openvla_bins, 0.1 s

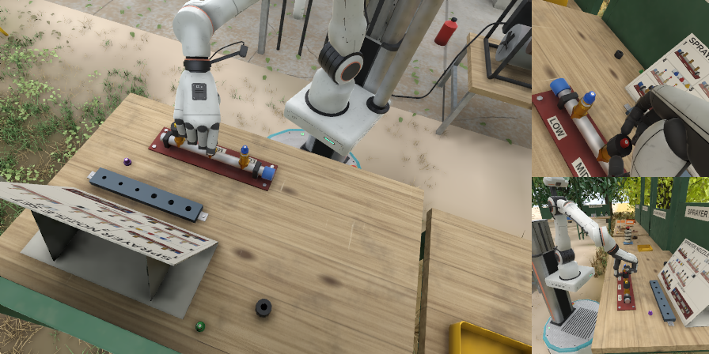R -153 -98 864, -10 54 83, 10 84 -54, 23, tips 24 35 155, 24 97 157, 9 62 105, -14 57 94, -30 55 85. Camera 767, 9 -55 -83

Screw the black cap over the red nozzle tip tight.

128 128 128 130 112 104 30 128 130 128 128 126 128 128 128 128 128 128 128 128 128 128
